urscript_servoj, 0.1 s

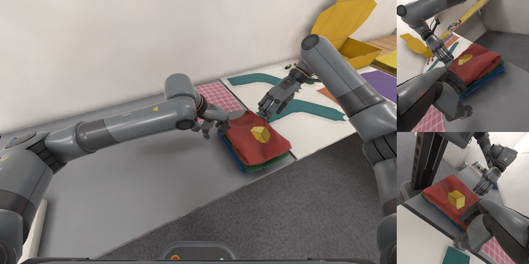R joints 53 53 -31 70 104 -107 -88, 587 -295 862, -1 0 -100, -42 91 1, 37, tips 16 19 124, 26 73 124, 6 74 124, -15 74 121. L joints 54 43 -56 121 61 -66 16, 483 -57 863, 0 -1 -100, -41 91 -1, 38, tips 17 -19 123, 26 -74 124, 6 -74 125, -15 -74 121. Torso joints 543. Base. Head 0 50. Camera 127 0 1294, 64 0 -77, 0 -100 0
servoj([0.9324, 0.9234, -0.5367, 1.2164, 1.8223, -1.8610, -1.5310]) # right
rq_move(156) # right
set_thumb([0.016, 0.019, 0.124]) # right
set_index([0.026, 0.073, 0.124]) # right
set_middle([0.006, 0.074, 0.124]) # right
set_ring([-0.015, 0.074, 0.121]) # right
servoj([0.9399, 0.7473, -0.9739, 2.1184, 1.0634, -1.1493, 0.2836]) # left
rq_move(154) # left
set_thumb([0.017, -0.019, 0.123]) # left
set_index([0.026, -0.074, 0.124]) # left
set_middle([0.006, -0.074, 0.125]) # left
set_ring([-0.015, -0.074, 0.121]) # left
set_torso([0.543])
set_base([0.000, 0.000, 0.0000])
set_head([0.0007, 0.8723])

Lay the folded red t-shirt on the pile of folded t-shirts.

servoj([0.9786, 0.9689, -0.5933, 1.2132, 1.8860, -1.8526, -1.5293]) # right
rq_move(155) # right
set_thumb([0.017, 0.019, 0.124]) # right
set_middle([0.006, 0.075, 0.125]) # right
servoj([0.9543, 0.7669, -0.9470, 2.1470, 1.0967, -1.1752, 0.2933]) # left
set_ring([-0.016, -0.075, 0.121]) # left
set_base([0.000, 0.000, -0.0001])
